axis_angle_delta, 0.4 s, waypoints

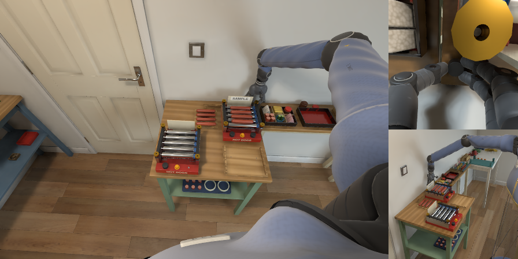R 850 -707 23, 2 -1 -100, 35 93 0, 19, tips 0 -20 176, 15 22 178, -15 21 178. Base. Head -19 51. Camera 130 -35 868, 59 -20 -78, -33 -94 0

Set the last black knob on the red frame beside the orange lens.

position: 0.1 0.0 5.8; rotation: -0.20 -0.08 0.98 0.5; gripper: 0.4; thumb: 0.0 0.9 -0.3; index: 0.0 -0.8 -0.2; middle: 0.0 -0.7 -0.2
base: 0.0 0.0 0.0
